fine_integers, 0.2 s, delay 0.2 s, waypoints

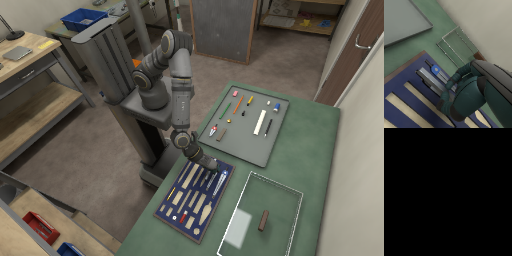R 452 -185 45, 1 0 -100, 100 0 1, 0, tips 15 29 90, 16 47 91, 6 37 55. Base. Camera 628 -493 799, -37 49 -79, 87 49 -11
45166,-18499,4519,22197,22169,133,38,1461,2889,8979,1595,4665,9145,552,3708,5512,0,0,0

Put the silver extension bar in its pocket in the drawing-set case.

42131,-29398,4519,21700,22742,-18,0,1480,3188,8859,1650,4306,8959,549,3709,5502,38,-40,-5
